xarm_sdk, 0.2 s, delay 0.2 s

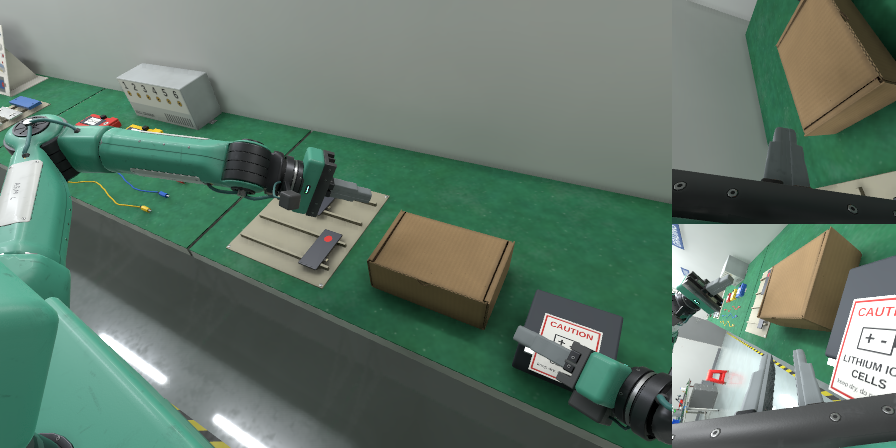R 488 -213 930, 28 89 -35, 49 -45 -75, 20. L 586 120 973, 58 -65 -49, -37 32 -87, 0. Base. Camera 159 -241 1449, 50 52 -69, 60 -78 -16
right.set_servo_cartesian([487.6, -212.9, 930.4, -114.9, -34.5, -2.8])
right.set_gripper_position(153)
left.set_servo_cartesian([585.9, 120.3, 973.4, -119.1, -3.2, -136.3])
left.set_gripper_position(0)
base.move(0.0, 0.0, 0.0)

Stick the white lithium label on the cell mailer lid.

right.set_servo_cartesian([471.3, -273.7, 928.7, -105.2, -16.1, -24.5])
left.set_servo_cartesian([585.9, 120.4, 973.2, -119.1, -3.2, -136.3])
base.move(0.0, -0.2, 0.0)
